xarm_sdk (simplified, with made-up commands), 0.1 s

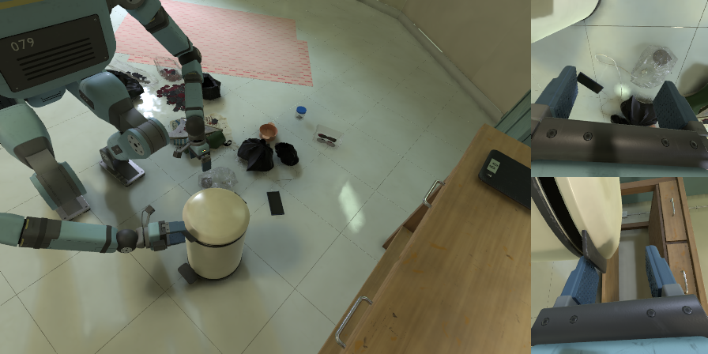R 614 9 399, 53 85 -7, -1 9 100, 59. L 397 285 371, 18 -3 -98, -96 21 -18, 94. Camera 1061 -280 1373, -32 54 -77, 75 65 14
right.set_servo_cartesian([613.6, 8.8, 398.9, 93.8, 3.1, 148.1])
right.set_gripper_position(534)
left.set_servo_cartesian([397.0, 285.4, 371.2, -169.6, 0.2, -102.2])
left.set_gripper_position(850)

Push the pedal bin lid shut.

right.set_servo_cartesian([613.3, 7.4, 387.5, 92.0, 1.8, 148.0])
